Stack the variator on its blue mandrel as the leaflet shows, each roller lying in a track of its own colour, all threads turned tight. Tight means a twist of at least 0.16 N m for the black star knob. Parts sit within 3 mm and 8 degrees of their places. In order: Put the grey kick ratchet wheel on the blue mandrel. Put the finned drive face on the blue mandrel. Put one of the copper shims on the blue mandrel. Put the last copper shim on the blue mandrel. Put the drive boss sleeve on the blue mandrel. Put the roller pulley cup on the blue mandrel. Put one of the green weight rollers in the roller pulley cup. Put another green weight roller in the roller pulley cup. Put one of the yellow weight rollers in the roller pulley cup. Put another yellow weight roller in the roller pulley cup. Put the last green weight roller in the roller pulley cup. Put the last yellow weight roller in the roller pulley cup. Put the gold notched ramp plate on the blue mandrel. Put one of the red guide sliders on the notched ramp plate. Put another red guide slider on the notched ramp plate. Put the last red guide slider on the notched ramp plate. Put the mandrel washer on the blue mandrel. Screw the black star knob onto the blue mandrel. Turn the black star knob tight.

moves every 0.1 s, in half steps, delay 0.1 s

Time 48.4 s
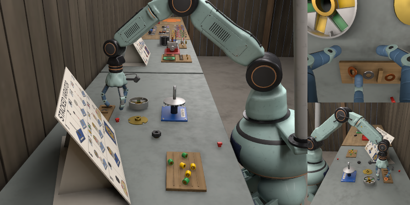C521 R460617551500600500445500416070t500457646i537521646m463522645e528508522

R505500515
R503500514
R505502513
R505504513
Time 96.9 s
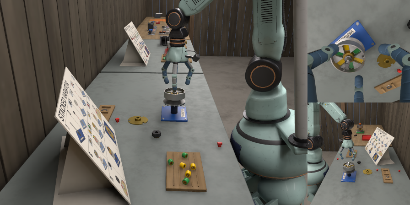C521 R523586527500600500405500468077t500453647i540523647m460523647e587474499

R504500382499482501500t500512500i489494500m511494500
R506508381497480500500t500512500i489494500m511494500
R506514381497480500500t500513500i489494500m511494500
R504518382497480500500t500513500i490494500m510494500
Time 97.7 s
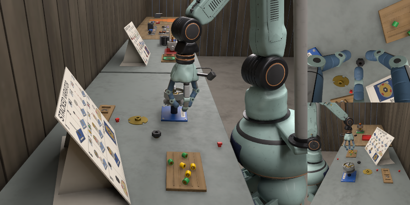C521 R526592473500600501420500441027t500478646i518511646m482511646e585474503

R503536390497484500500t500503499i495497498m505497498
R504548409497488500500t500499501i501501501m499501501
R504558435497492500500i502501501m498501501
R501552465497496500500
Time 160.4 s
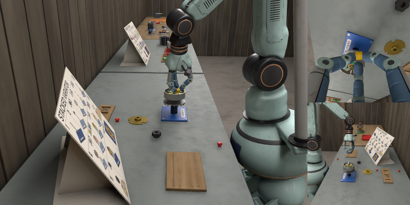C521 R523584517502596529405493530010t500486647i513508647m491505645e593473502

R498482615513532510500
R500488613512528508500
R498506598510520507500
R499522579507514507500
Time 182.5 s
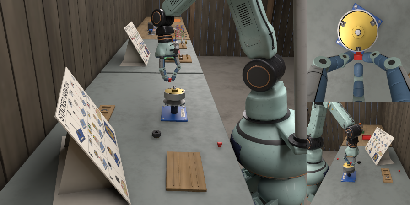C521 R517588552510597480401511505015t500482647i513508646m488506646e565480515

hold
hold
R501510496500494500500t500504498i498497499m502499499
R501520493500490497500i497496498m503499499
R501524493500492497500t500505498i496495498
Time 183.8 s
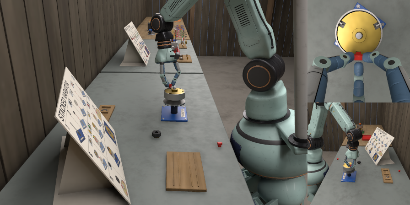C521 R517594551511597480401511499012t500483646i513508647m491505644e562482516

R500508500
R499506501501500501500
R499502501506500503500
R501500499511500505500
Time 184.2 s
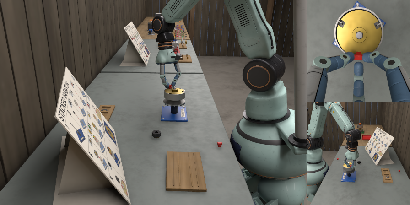C521 R517595551509598480400509499012t500483646i513508647m491505644e563482516

R501500496519500509500
R503500494522500512500
R504500493520500511500
R501500496513500507500
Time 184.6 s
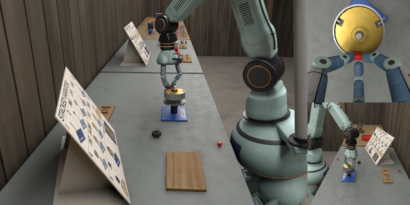C521 R517595551503600492400503500012t500483646i513508647m491505644e568479511

hold
hold
hold
hold
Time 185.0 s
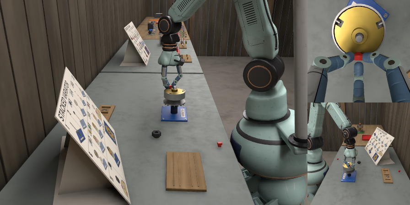C521 R517595550500600498400500500012t500483646i513508647m491505644e570478509

hold
R501498501
R504498501
hold
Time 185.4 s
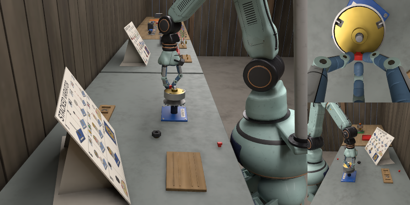C521 R517595550500600498400500500012t500483646i513508647m491505644e570478509

R500498500
hold
R500498500
hold
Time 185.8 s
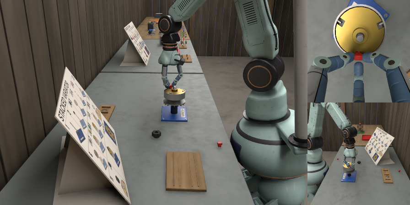C521 R518594550500600498400500500012t500483646i513508647m491505644e571478509

hold
hold
R500496500
R499492501494500497500
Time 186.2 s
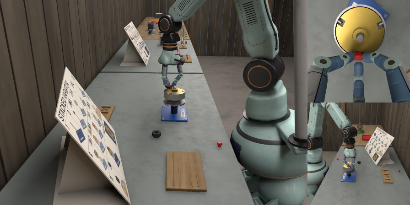C521 R518594550500600498400500500012t500483646i513508647m491505644e571478509

R497488503486500492500
R496490504477500489500
R496490504477500489500
R497492503481500491500
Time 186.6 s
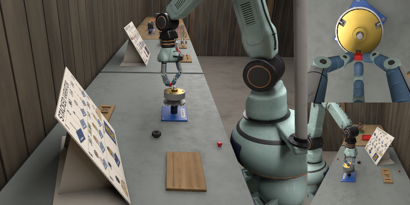C521 R517592551506599486400506500012t500483646i513508647m491505644e566480513

R499496501
hold
hold
R501510501499502501500
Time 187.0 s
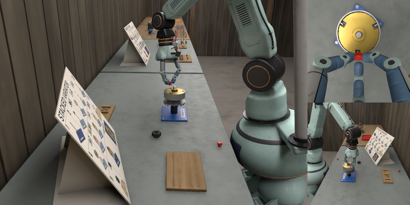C521 R517591551509598480400509499012t500483646i513508647m491505644e564481515

R503520503
R501516501499502501500
hold
hold
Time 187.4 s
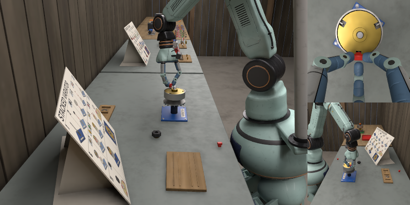C521 R517594551508597479400508500012t500483646i513508647m491505644e563481516

hold
R501500499499500501500
R501504499
R500508500
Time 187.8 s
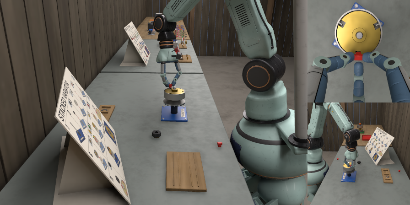C521 R517594551507597478400507501012t500483646i513508647m491505644e564481516

R499506501501498501500
R499502501504498501500
R501500499511500505500
R503500494519500509500
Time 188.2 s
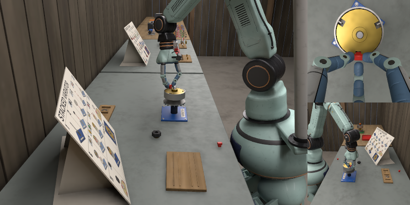C521 R517595551506598480400506500012t500483646i513508647m491505644e563481516

R504500493522500512500
R504500493522500512500
R501500496513500507500
hold
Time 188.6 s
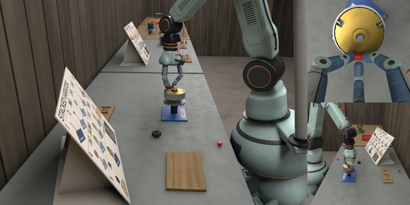C521 R518595550498600496400498500012t500483646i513508647m491505644e570478510

R499500501
hold
Rt500503499i497496498
Rt500501500i499498500
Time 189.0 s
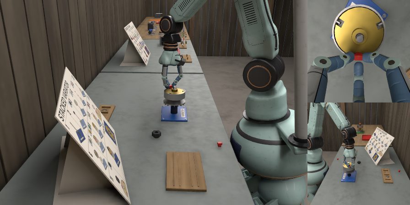C521 R518595550498600496400498500012t500483646i513508647m491505644e571478509

Rt500499500i501501500m499501500
Rt500497500i503502500m497502500
Rt500496499i503502499m496502500
Ri503501500
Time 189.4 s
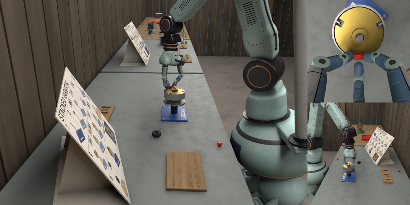C521 R517595550498600496400498500016t500481647i515510647m490506644e571478509

Rt500499500i503501500m495503501
Rm495503502
hold
Rm497502501
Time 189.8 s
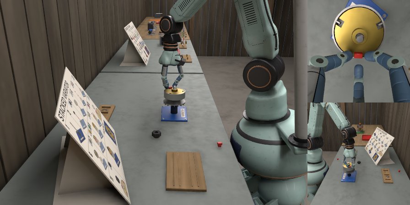C521 R517595550498600496400498500024t500479646i518511647m485509645e571478509

Rm498501501
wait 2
R500480500
R500460500
R500454500501502501500
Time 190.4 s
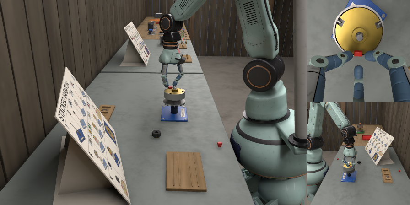C521 R517592550498600496400498500026t500479647i518511647m482510647e571477509

R496456499
R474458495499502501500
R450466488497504506500
R420486482493510510500
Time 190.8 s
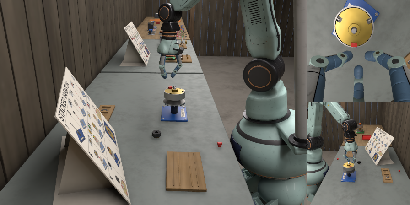C521 R514582549496600496400496502026t500479647i518511647m482510647e575476506

R399506478492514514500
R389518477490514516500
R388524476488516519500
R391528476486520520500
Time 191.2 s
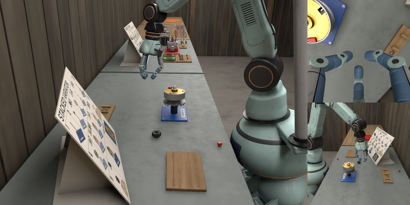C521 R491584545486599491402487512026t500479647i518511647m482510647e567479510

R392530477485522522500
R395530477485522522500
R393530476483522520500
R392530477482522519500
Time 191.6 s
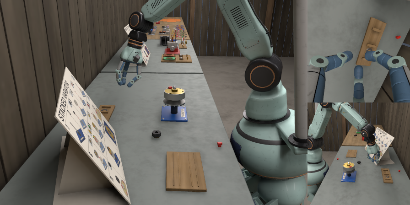C521 R467590539470594484408476530026t500479647i518511647m482510647e554485515

R392532477482522519500
R392534477481522517500
R393536476482520516500
R396540476485516513500
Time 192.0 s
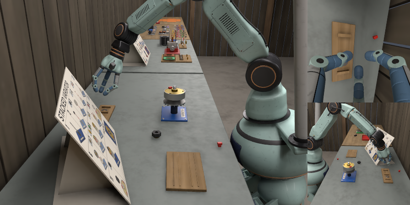C521 R443597534456587477417471548026t500479647i518511647m482510647e541495518

R402546475486514512500
R420548479489512509500
R443546484493508504500
R463540490496504504500
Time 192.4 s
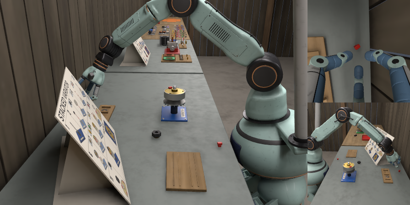C521 R424606529449582474424471558026t500479647i518511647m482510647e528509520

R479530491
R490516496
hold
R501502501
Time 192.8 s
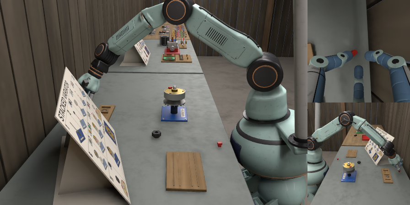C521 R420611527448581473425471559026t500479647i518511647m482510647e523515520

hold
R500502500500502500500
R493514496
R484526493500504500500
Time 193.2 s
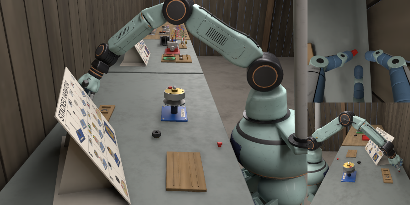C521 R420612527447581474425470560026t500479647i518511647m482510647e523515520

R483532492
R483530492
R487526493
R493520496
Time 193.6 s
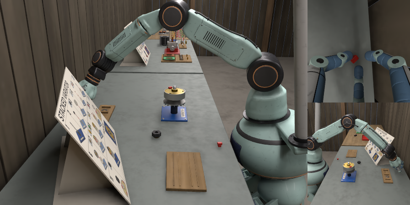C521 R416619526447581475426471561026t500479647i518511647m482510647e519520520

hold
R500502500
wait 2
Rt500505500i496497500m504498500
hold
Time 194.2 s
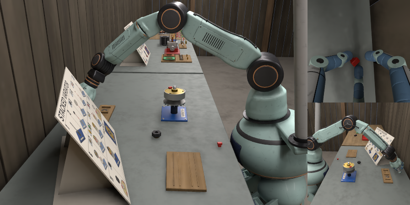C521 R416621526447581475426471561026t500479647i518511647m482510647e518522520

Rt500505500i496497500m505497500
Rt500505500i495497500m505497500
Rt500505500i495497500m505497500
Rt500505500i495497500m505497500
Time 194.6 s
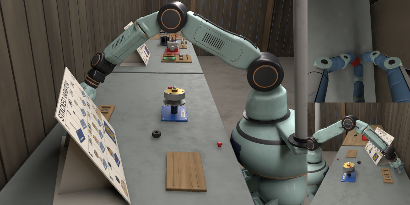C521 R416621526447581475426471561014t500485647i513508647m487507647e518522520

Rt500499500i495497500m500500499
Ri495497500
Rt500499499i495497500
Rt500505498i497498498m505496498
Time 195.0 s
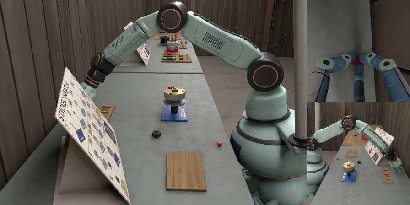C521 R416621526447581475426471561009t500486647i508504647m488508647e518522520

Rt500506498i497498497m507495498
Rm506496498
hold
Ri499500499m505495497
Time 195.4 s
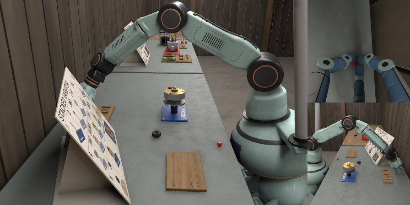C521 R416620526447581475426471561005t500487647i505503646m490507647e518522520

hold
hold
R500478500
R500456500
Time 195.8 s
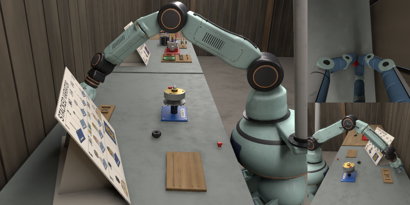C521 R416621526447581475426471561005t500487647i505503645m490507647e518522520

R500442500
R501440501501498499500
R511440503501494499500
R524448504501492499500
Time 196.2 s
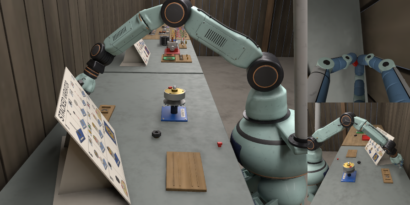C521 R416609526447581475426470560005t500487647i505503645m490507647e522516519

R541462506501490499500
R551476507499488499500
R555486509499486499500
R555492509501484499500
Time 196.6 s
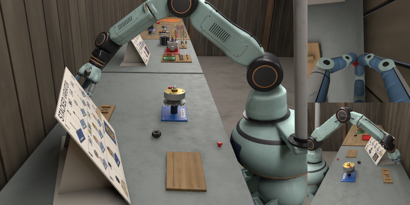C521 R424600527450581471421471554005t500487647i505503645m490507647e528508519

R554496507501484499500
R554498507500484497500
R554500507500482497500
R555500509499482499500
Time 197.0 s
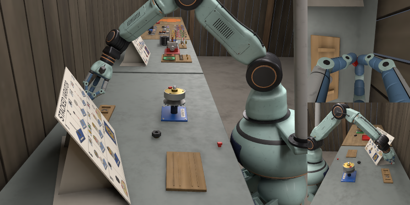C521 R436599528454582466415471545005t500487647i505503645m490507647e533502520

R554500507500484500500
R553500509500484500500
R554502507499482499500
R554504510499484499500
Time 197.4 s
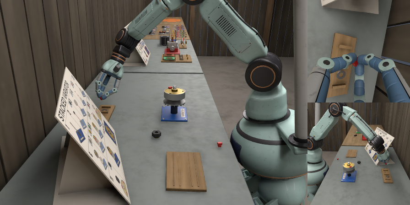C521 R448599529459582460410471533004t500487647i505503645m490507647e538498522

R555504509500484500500
R555508509500484500500
R554518507499486499500
R548530507497488500500
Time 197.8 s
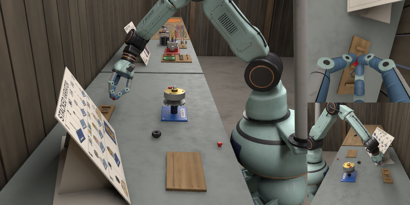C521 R461600531463582455407471522004t500487647i505503645m490507647e542496523

R534544505499490501500
R518556504500494500500
R507562501
R503560500
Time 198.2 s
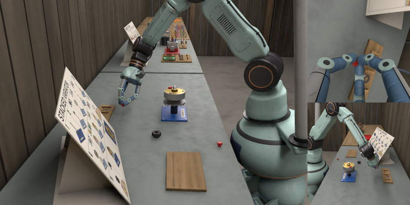C521 R469611532467581452406470516004t500487647i505503645m490507647e539499528

R501548499
R500532500
R500516500
R500504500500500500500
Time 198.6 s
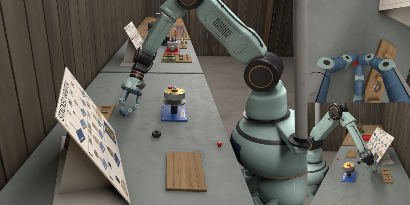C521 R469620532467581452406471516004t500487647i505503645m490507647e536503529

hold
hold
Ri499500500m503495497
Rt500501499i499500500m501498499
Rt500499500i501501500m499501500
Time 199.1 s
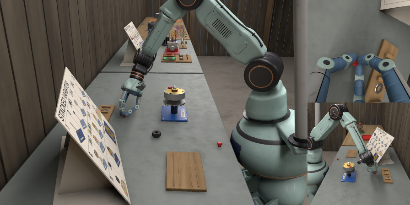C521 R469620532467581452406471516005t500487647i505503645m490507647e536503529

Rt500497500i503502500m497502500
Rt500495500i505503500m496502500
Rt500492500i511506501m493503500
Rt500495500
